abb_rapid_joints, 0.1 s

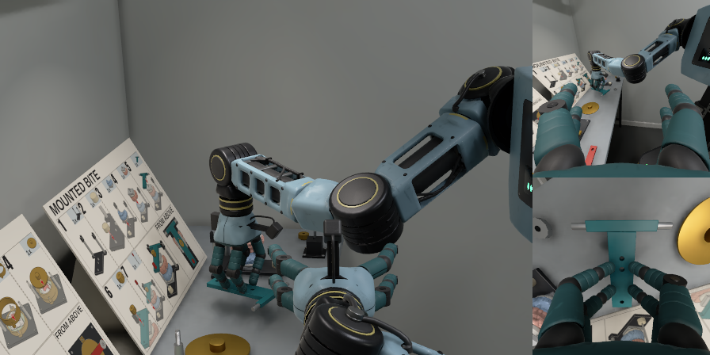R joints 60 -16 76 91 -61 -95 -111, 439 -462 61, 0 0 -100, 75 66 0, 16, tips 19 -15 129, 19 17 129, -19 17 129, -19 -15 129. L joints 38 23 -22 86 -60 92 -156, 450 42 299, -34 -94 -7, -94 34 0, 112, tips 19 66 131, 19 -66 131, -19 -66 131, -19 66 131. Torso joints 750. Base. Camera 754 843 679, -26 -92 -30, -96 28 -3
T_ROB_R: MoveAbsJ [59.9,-16.4,75.5,91.3,-61.0,-95.1,-111.1], vmax, fine, tool0;
T_ROB_R: g_MoveTo 16.2;
T_ROB_R: Set_thumb [18.7,-15.4,128.5];
T_ROB_R: Set_index [18.6,17.0,129.3];
T_ROB_R: Set_middle [-18.6,16.9,129.3];
T_ROB_R: Set_ring [-18.6,-15.4,128.9];
T_ROB_L: MoveAbsJ [37.8,22.9,-21.7,86.4,-59.5,91.5,-155.9], vmax, fine, tool0;
T_ROB_L: g_MoveTo 111.7;
T_ROB_L: Set_thumb [18.6,66.1,131.0];
T_ROB_L: Set_index [18.6,-66.1,131.0];
T_ROB_L: Set_middle [-18.6,-66.1,131.0];
T_ROB_L: Set_ring [-18.6,66.1,131.0];
Set_torso [750.2];
Set_base [0.0,0.0,0.0];

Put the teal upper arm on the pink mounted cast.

T_ROB_R: MoveAbsJ [64.1,-14.6,76.4,92.2,-64.9,-96.8,-93.2], vmax, fine, tool0;
T_ROB_R: g_MoveTo 1.2;
T_ROB_R: Set_thumb [18.7,16.6,108.5];
T_ROB_R: Set_index [18.6,-29.0,91.2];
T_ROB_R: Set_middle [-18.6,-29.1,91.3];
T_ROB_R: Set_ring [-18.6,28.6,91.9];
T_ROB_L: MoveAbsJ [37.8,22.9,-21.7,86.5,-59.5,91.5,-155.9], vmax, fine, tool0;
